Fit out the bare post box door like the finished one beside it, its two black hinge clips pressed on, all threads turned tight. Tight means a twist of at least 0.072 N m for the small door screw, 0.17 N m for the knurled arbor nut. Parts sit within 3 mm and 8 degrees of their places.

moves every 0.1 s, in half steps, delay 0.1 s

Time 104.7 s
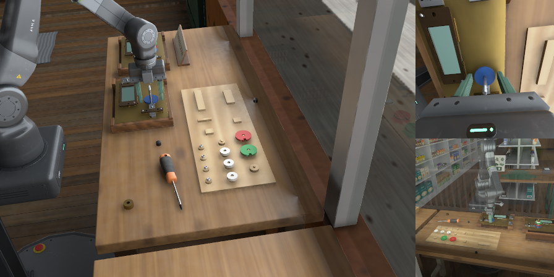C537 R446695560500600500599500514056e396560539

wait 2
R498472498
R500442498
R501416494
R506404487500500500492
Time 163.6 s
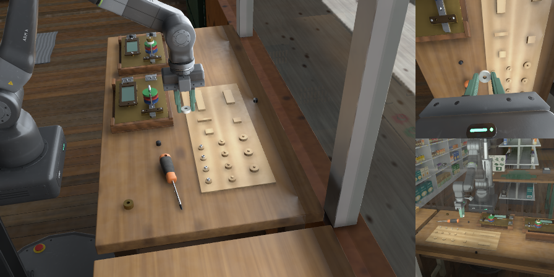C537 R476675516501600500599499514027e405558514

R438498586
R438500586
R438500588
R438500586
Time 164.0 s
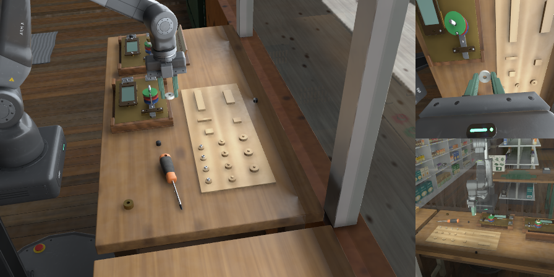C537 R463675534501600500599499514027e396555520

R441502584
R443504580
R448508573
R461512557
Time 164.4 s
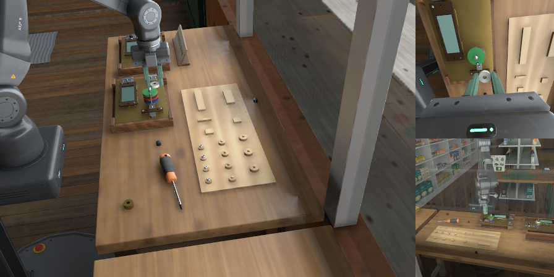C537 R451676553501600500599499514027e389554527

R472514538
R485510518
hold
hold
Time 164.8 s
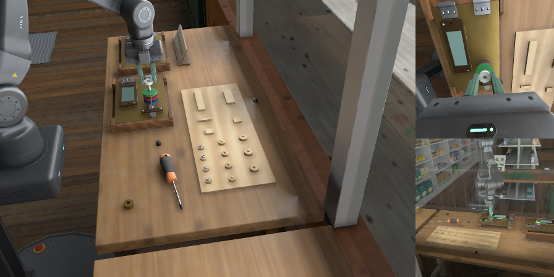C537 R446678560500600500599500514027e387554531

hold
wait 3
R499500496
hold
hold
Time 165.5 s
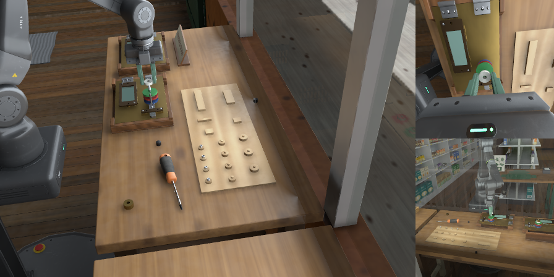C537 R446678560500600500599500514027e387554531

R500498498
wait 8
R498502498
R498504498
R498506498
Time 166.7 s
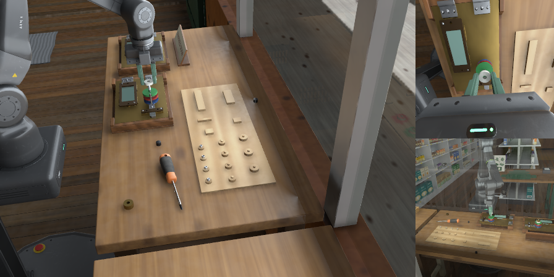C537 R446679559500600500599500514027e387554531

R498508498
R500510500
R500510500
R498510498
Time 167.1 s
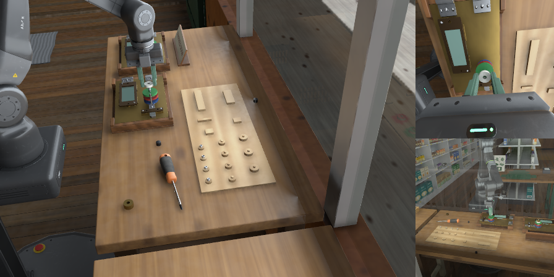C537 R446681559500600500599500514027e388555532

R498508498
R498508498
R498510500
R498510500
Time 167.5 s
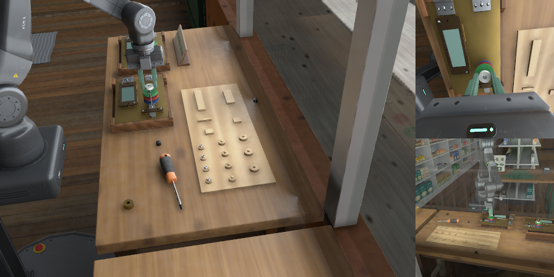C537 R446683559500600500599500514027e389556533

R498508498
R498508498
R500510498
R500508498
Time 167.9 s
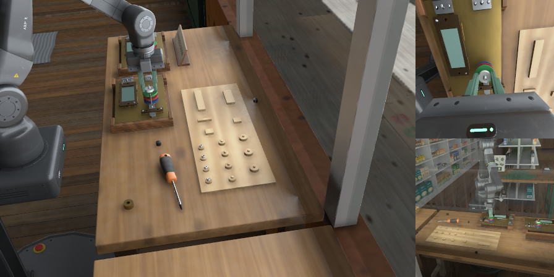C537 R446685559500600500599500514027e391556534

hold
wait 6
R498498498500500500510
R498498500500500500509
hold
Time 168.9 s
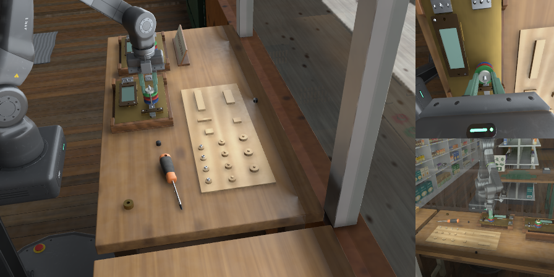C537 R446686559500600500599500514027e391557534

hold
R498500498
hold
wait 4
R498490498
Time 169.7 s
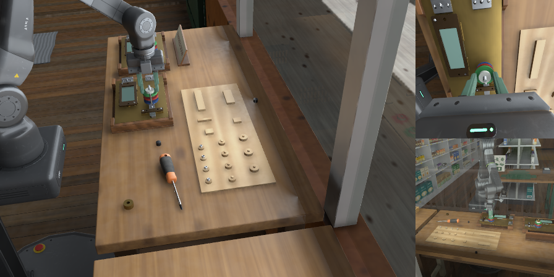C537 R446686559500600500599500514036e391557534

R498478498
R499466494
R499458482500500500509
R497450451500496500500
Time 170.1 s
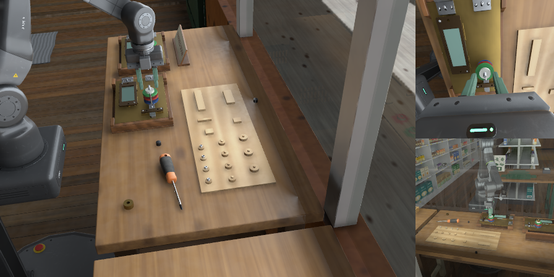C537 R446681559500600500599500514036e389555532

R494448418500492500500
R491460398500488500500
R493474390500482500500
R493488386500480500500
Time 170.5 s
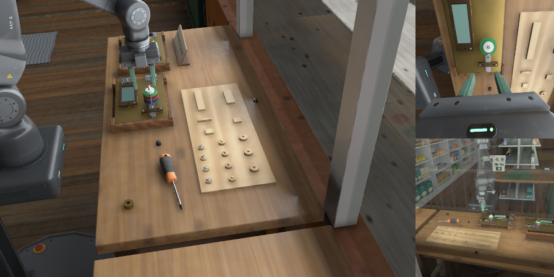C537 R445672541500600501598500521045e381550521

R493496386498482500500
R493498386498484500500
R493500386498484500500
R493500386498484500500
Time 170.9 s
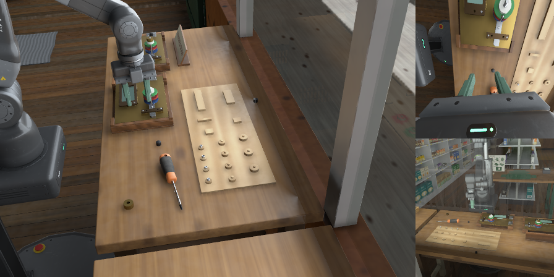C537 R444670516500600501594499534045e377548511

R495500386498484500500
R495500386498484500500
R493502384498484500500
R493502384498484500500
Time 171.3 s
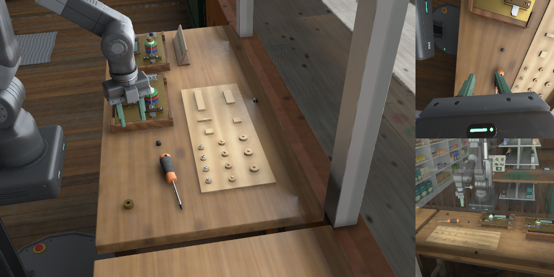C537 R442670492500600501589499545045e377547505

R493506386498484500500
R495514388498482500500
R494526392498480500500
R497542402498484500500
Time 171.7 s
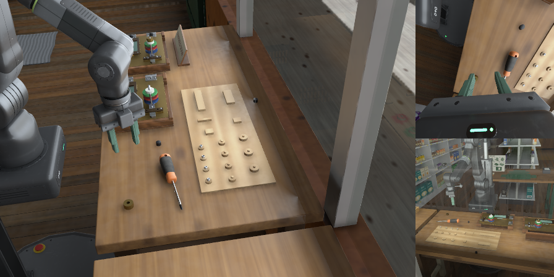C537 R441673468500600501583499556045e381548498

R496556419498488500500
R497572439
R498580457
R499572478
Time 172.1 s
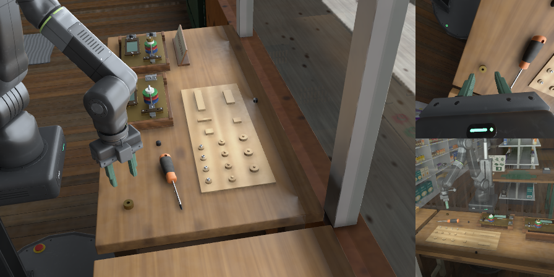C537 R440686452500600501579499562045e393553488

R497556491
R498530500
R498510502
hold
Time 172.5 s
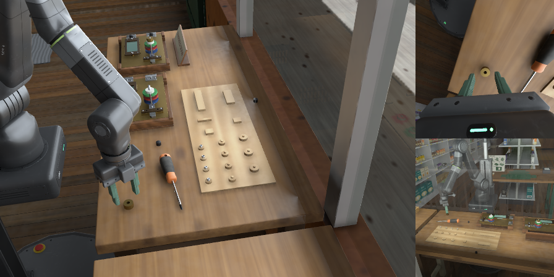C537 R440696450500600501579500562045e403559482

hold
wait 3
R499498504
hold
hold
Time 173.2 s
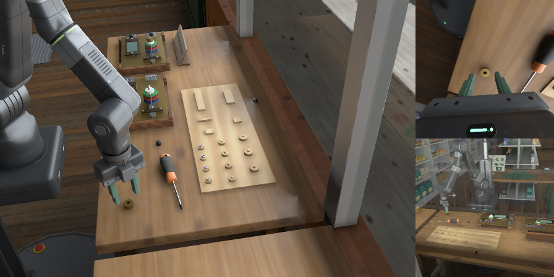C537 R440696450500600500579500562045e403559482

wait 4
R500514500500500500494
R500528500
R500530500
R498526502
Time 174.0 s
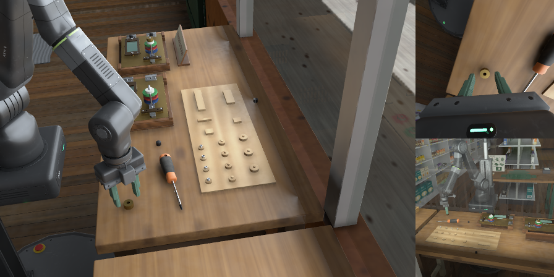C537 R440699450500600501579500562045e406561481

R498518502
R498508502
R500502500
hold
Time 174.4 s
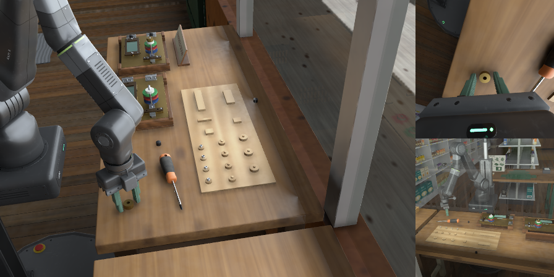C537 R440703450500600501579500562039e409563480

hold
R498498502500500500475
hold
hold
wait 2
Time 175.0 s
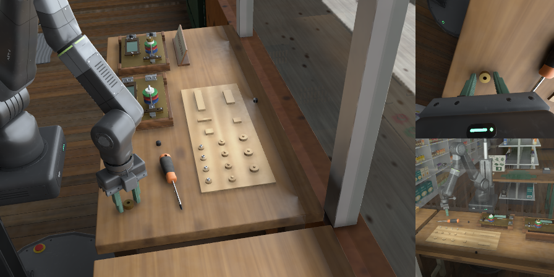C537 R441703450500600501579500562038e409563480

hold
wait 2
R498488502
R498478502
R498468502
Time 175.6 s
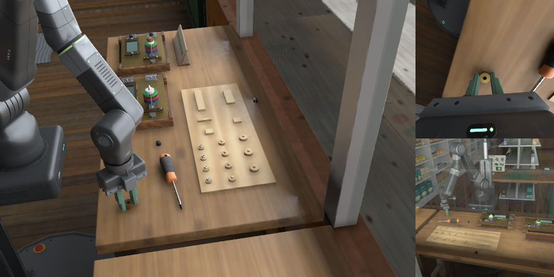C537 R440702450500600501579500562024e408562480

R499456506
R501434520
R500414538
R501416563500496500500
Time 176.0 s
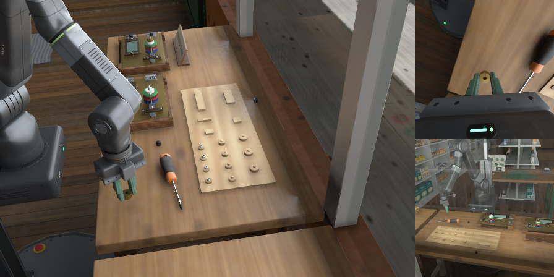C537 R441693451500600501579500562024e401557484

R502432581500492500500
R504450594500486500500
R503464602500482500500
R502478606502482500500
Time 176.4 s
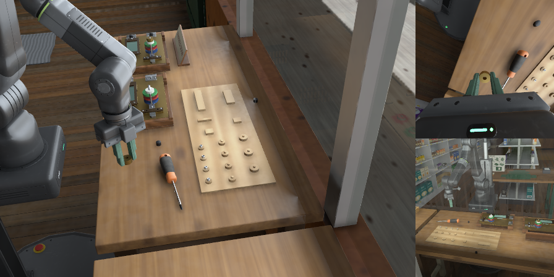C537 R442678467500600500575500566024e386550496

R504488608502482500500
R506494608502484500500
R506498610502484500500
R504500610502484500500
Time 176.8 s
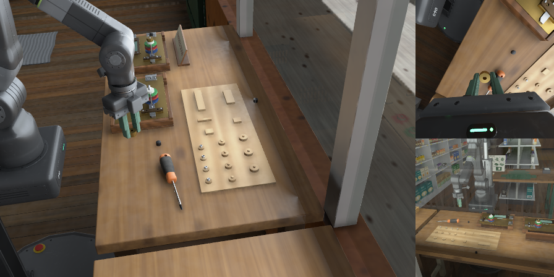C537 R442674490500600500566500576024e380548504

R504502608502486500500
R506502608502486500500
R506502608502486500500
R504500610502484500500
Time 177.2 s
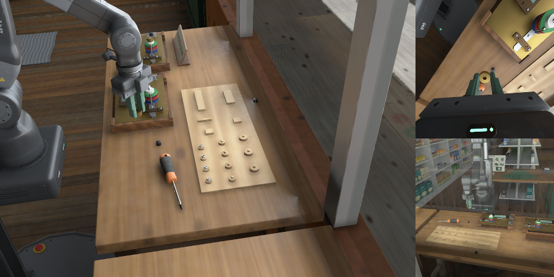C537 R444674514500600500557500582024e380548511

R506500610502484500500
R506504608502482500500
R506506606502480500500
R505506602502484500500
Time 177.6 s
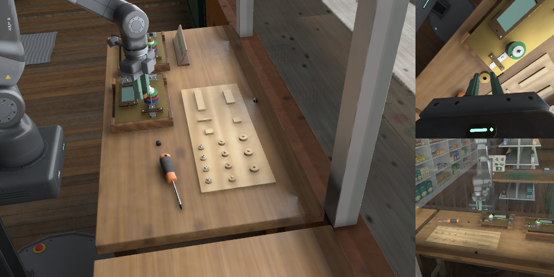C537 R445674537500600500546500589024e382550519

R504508594502488500500
R503514571
R503516549
R500510524
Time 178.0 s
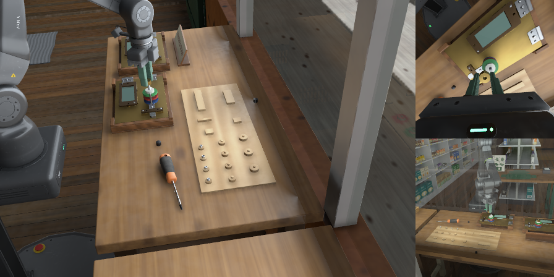C537 R446676557499600500537500593024e386553528

R499504506
hold
hold
hold
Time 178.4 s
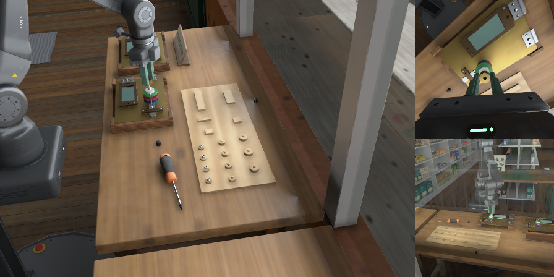C537 R446678560500600501538500593024e387554531

hold
R499498496
hold
R499498496
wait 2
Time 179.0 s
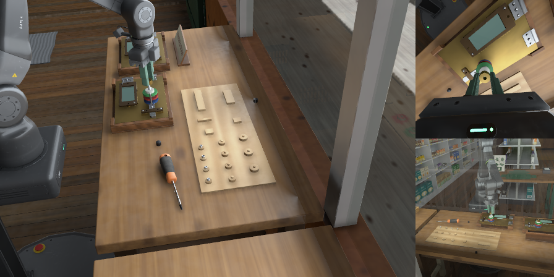C537 R446678559500600501538500593024e387554530

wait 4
R498502498
R500504498
R500506500
R498508500
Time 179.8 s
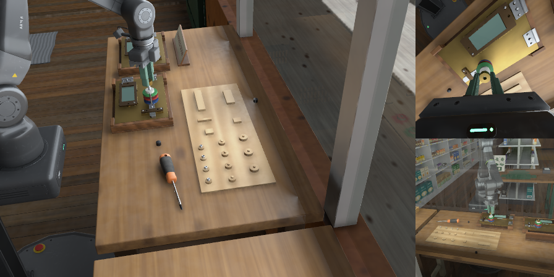C537 R446679559499600501538500593024e387554531

R498510498
R498510498
R498510498
R498508500
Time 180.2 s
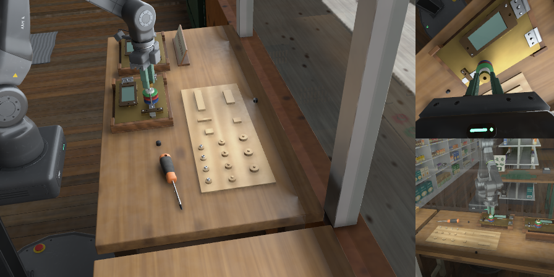C537 R446681559499600501538500593024e389555532

R500506500
hold
R498498498
hold
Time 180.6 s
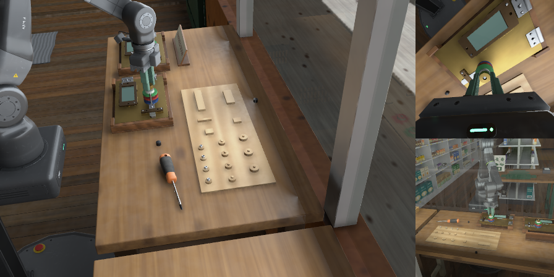C537 R446682559500600501538500593024e390555533

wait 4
R498498498500548500500
R500498498500598500500
R500498498500618500500
R500498498500618500500
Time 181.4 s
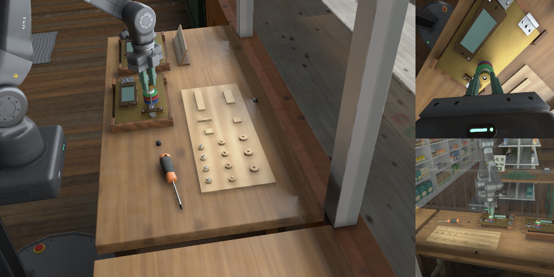C537 R446682559500600501567500574024e389555532

R500498498500618500500
R500498498500618502500
R500498498500618502500
R500498498500620502500
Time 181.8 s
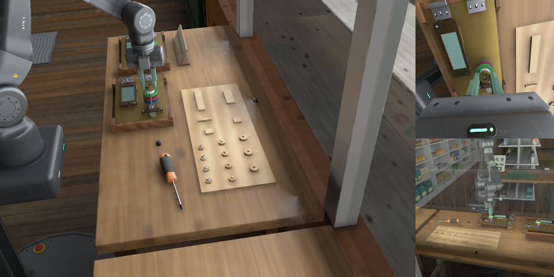C537 R446682559500600501600500495024e389555532

R500498498500620500500
R500498498500618500500
R500498498500618502500
R500498498500618502500
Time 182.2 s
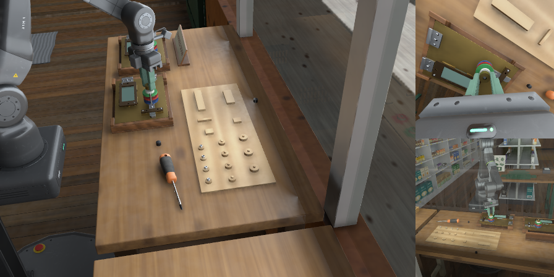C537 R446682559500600500559500419024e389555532

R500498498500620500500
R500498498500620500500
R500498498500618500500
R500498498500618500500
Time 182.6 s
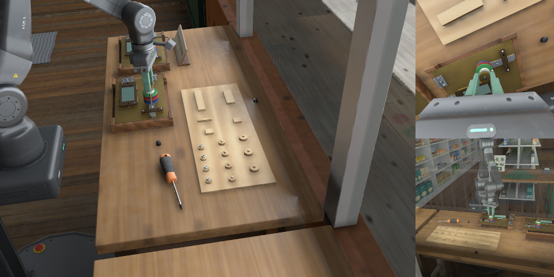C537 R446682560500600500475500403024e389555533

R500498498500618500500
R500498498500620500500
R500498498500620500500
R500498498500618500500
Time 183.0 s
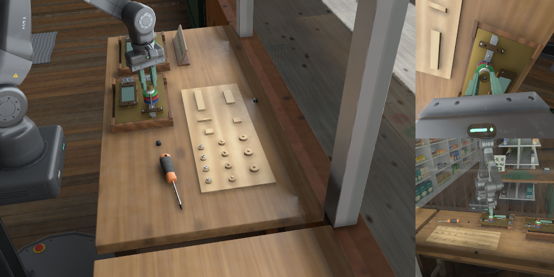C537 R446682560500600500409500458024e389555533

R500498498500618500500
R500498498500612502500
R500498498500582502500
R500500498500546500510
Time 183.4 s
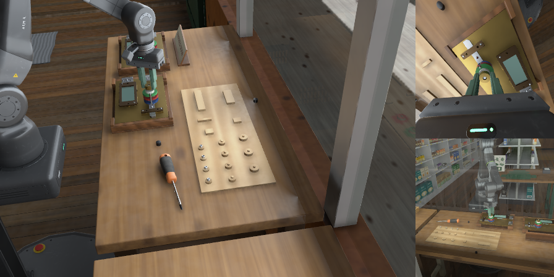C537 R446683560500600500409500542024e389556533

R500500498500520500507
hold
R498498498
R496498497500490500500
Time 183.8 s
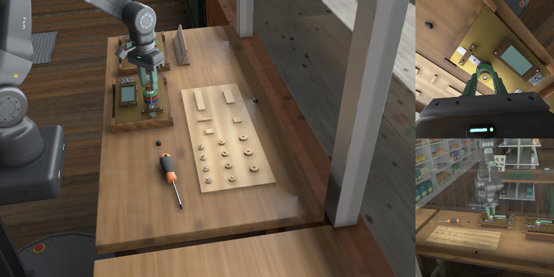C537 R446683559500600500421500561034e390556533

R498498498500450500500
R498500500500408498500
R498500500502388498500
R498498498500384500500
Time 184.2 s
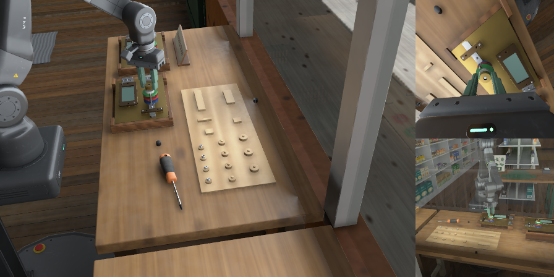C537 R446683559500600500404500529031e390556533

R500498498500382500500
R498498500500382500500
R498498498500382500500
R498498498500382500500
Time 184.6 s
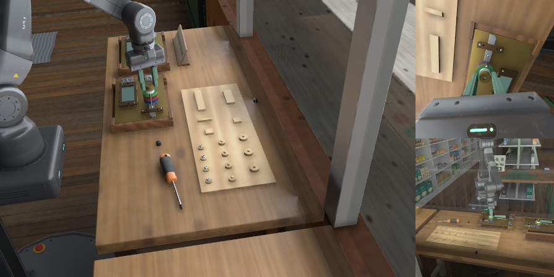C537 R446683559500600500416500445031e389556533

R500500498500384500500
R498500500500384500500
R498498500502382500500
R498498498502382500500
